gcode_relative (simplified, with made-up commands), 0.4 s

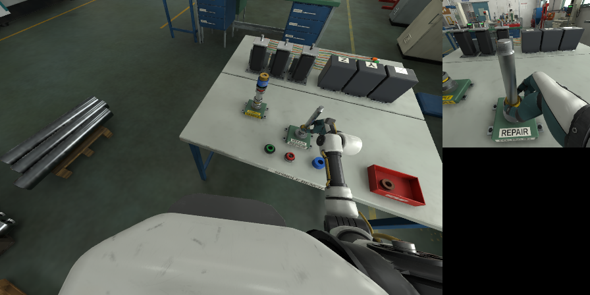R 568 -376 98, 44 49 -76, 82 -57 10, 18, tips 24 23 124, 15 68 125, 6 45 63, -10 43 56, -22 42 51. Base. Camera 52 6 694, 51 6 -86, 11 -99 0

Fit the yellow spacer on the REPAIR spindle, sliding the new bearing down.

G91 G1 X-0.8 Y-0.2 Z-13.9 A-2.3 B-3.2 C-0.3 S3.5
